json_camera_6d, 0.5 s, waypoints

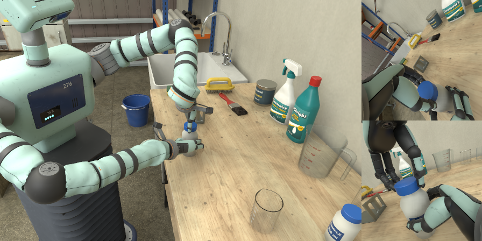R 31 75 915, 11 -9 99, 99 9 -10, 50, tips 14 9 104, 18 71 105, 4 72 105. L 35 15 884, -2 83 56, -18 55 -82, 39, tips 13 -8 105, 18 -60 105, 3 -60 105. Camera 620, 2 -83 -55
{"right": {"position": [0.031, 0.075, 0.915], "rotation": [0.081, -0.991, -0.103, 0.990, 0.092, -0.104], "gripper": 0.050, "thumb": [0.014, 0.009, 0.104], "index": [0.018, 0.071, 0.105], "middle": [0.004, 0.072, 0.105]}, "left": {"position": [0.035, 0.015, 0.884], "rotation": [0.984, 0.116, -0.137, -0.178, 0.548, -0.817], "gripper": 0.039, "thumb": [0.013, -0.008, 0.105], "index": [0.018, -0.060, 0.105], "middle": [0.003, -0.060, 0.105]}}

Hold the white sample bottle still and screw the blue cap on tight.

{"right": {"position": [0.030, 0.077, 0.917], "rotation": [0.086, -0.991, -0.103, 0.990, 0.097, -0.101], "gripper": 0.036, "thumb": [0.012, 0.040, 0.097], "index": [0.017, 0.051, 0.102], "middle": [0.005, 0.059, 0.103]}, "left": {"position": [0.036, 0.018, 0.885], "rotation": [0.958, 0.177, -0.227, -0.287, 0.528, -0.799], "gripper": 0.024, "thumb": [0.016, -0.041, 0.097], "index": [0.017, -0.042, 0.099], "middle": [0.004, -0.049, 0.102]}}
